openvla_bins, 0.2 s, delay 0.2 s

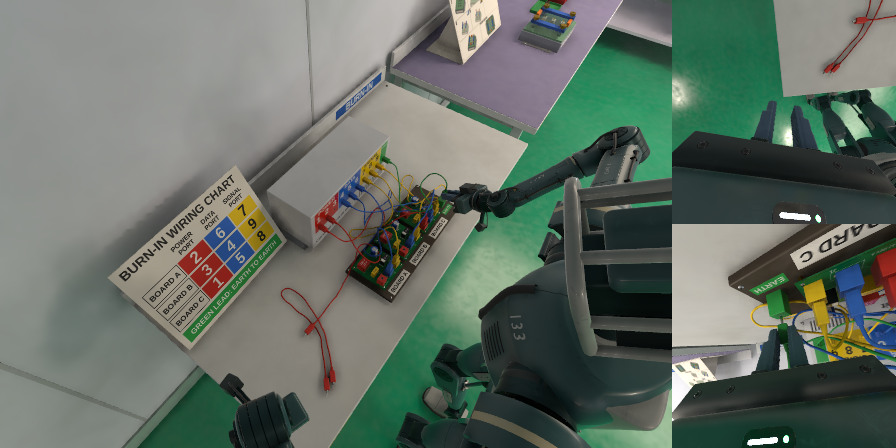R 362 -95 1255, -47 -19 86, -81 47 -34, 13. L -105 362 675, -6 51 86, 82 -46 33, 22. Base. Camera 1055, 1 -57 -82

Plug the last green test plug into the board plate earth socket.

128 130 131 127 128 128 0 128 128 128 128 128 128 51 128 128 128
